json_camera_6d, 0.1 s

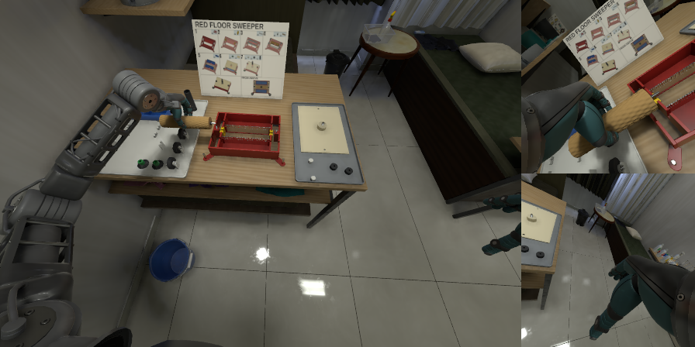R 480 106 360, 0 49 87, 58 -71 40, 96, tips 15 -12 123, 21 106 124, 4 106 125, -13 107 122. L -278 -198 646, 0 48 88, -7 88 -47, 39, tips 15 -20 124, 24 -74 125, 6 -74 125, -11 -43 55. Base. Head 19 61. Camera 1444, 0 -48 -88
{"right": {"position": [0.480, 0.106, 0.360], "rotation": [-0.813, -0.508, 0.285, 0.583, -0.710, 0.396], "gripper": 0.096, "thumb": [0.015, -0.012, 0.123], "index": [0.021, 0.106, 0.124], "middle": [0.004, 0.106, 0.125], "ring": [-0.013, 0.107, 0.122]}, "left": {"position": [-0.278, -0.198, 0.646], "rotation": [0.997, 0.061, -0.036, -0.071, 0.878, -0.474], "gripper": 0.039, "thumb": [0.015, -0.020, 0.124], "index": [0.024, -0.074, 0.125], "middle": [0.006, -0.074, 0.125], "ring": [-0.011, -0.043, 0.055]}, "base": [0.000, 0.000, 0.000], "head": [0.324, 1.071]}

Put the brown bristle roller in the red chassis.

{"right": {"position": [0.480, 0.106, 0.360], "rotation": [-0.813, -0.509, 0.284, 0.582, -0.710, 0.396], "gripper": 0.096, "thumb": [0.015, -0.012, 0.123], "index": [0.021, 0.106, 0.124], "middle": [0.004, 0.106, 0.125], "ring": [-0.013, 0.107, 0.122]}, "left": {"position": [-0.219, -0.203, 0.650], "rotation": [0.997, 0.061, -0.037, -0.071, 0.878, -0.474], "gripper": 0.024, "thumb": [0.018, -0.050, 0.115], "index": [0.022, -0.060, 0.122], "middle": [0.006, -0.061, 0.121], "ring": [-0.011, -0.043, 0.055]}, "base": [0.000, 0.000, 0.000], "head": [0.324, 1.071]}
